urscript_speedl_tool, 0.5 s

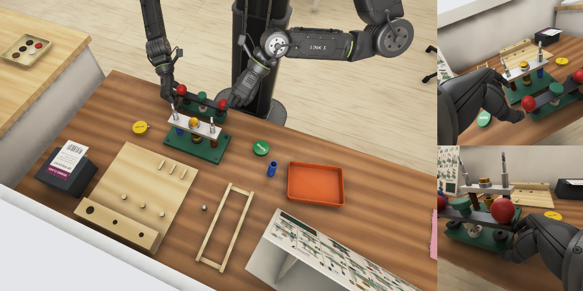R -147 771 602, 62 74 -28, -40 -1 -91, 22, tips 13 15 105, 12 63 105, 5 37 53, -8 35 48, -18 35 43. L 17 655 524, -36 92 16, 40 0 92, 38, tips 13 -5 104, 12 -73 105, 5 -37 62, -8 -34 56, -18 -33 50. Base. Camera 798, -3 87 48, 100 3 0

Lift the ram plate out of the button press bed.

speedl(in_tool([0.000, 0.000, 0.000, 0.00, 0.00, 0.00]), a=5) # right
rq_move(232) # right
set_thumb([0.000, 0.000, 0.000]) # right
set_index([0.000, 0.000, 0.000]) # right
set_middle([0.000, 0.000, 0.000]) # right
set_ring([0.000, 0.000, 0.000]) # right
set_little([0.000, 0.000, 0.000]) # right
speedl(in_tool([0.052, -0.032, -0.023, -0.01, -0.19, 0.02]), a=5) # left
rq_move(136) # left
set_thumb([0.000, 0.000, 0.000]) # left
set_index([0.000, 0.000, 0.000]) # left
set_middle([0.000, 0.000, 0.000]) # left
set_ring([0.000, 0.000, 0.000]) # left
set_little([0.000, 0.000, 0.000]) # left
set_base([0.000, 0.000, 0.000])
